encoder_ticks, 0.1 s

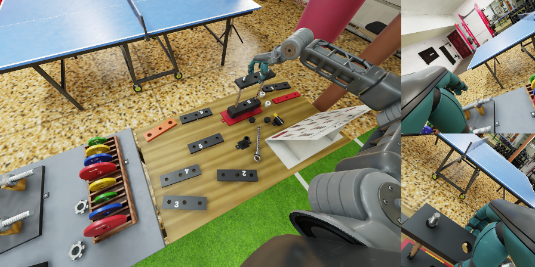R joints 102 105 -100 100 77 -58 17, 435 -646 282, -2 0 -100, 95 -33 -2, 49, tips 15 14 125, 23 79 125, 6 79 125, -10 42 56. L joints -9 76 18 137 45 -61 48, 498 342 366, 39 -1 -92, -92 0 -39, 96, tips 15 12 123, 21 -106 124, 4 -106 125, -13 -107 122. Torso joints 371. Base. Head -45 60. Camera 207 -47 758, 35 -35 -87, -71 -71 0
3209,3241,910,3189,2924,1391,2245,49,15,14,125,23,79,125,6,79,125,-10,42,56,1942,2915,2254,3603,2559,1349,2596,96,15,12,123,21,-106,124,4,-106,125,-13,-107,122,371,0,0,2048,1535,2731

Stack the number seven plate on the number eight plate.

3198,3239,842,3180,2904,1469,2261,35,19,59,109,21,56,120,5,57,118,-10,42,56,1944,2918,2250,3603,2557,1351,2600,96,15,12,123,21,-106,124,4,-106,125,-13,-107,122,372,0,0,2048,1534,2731
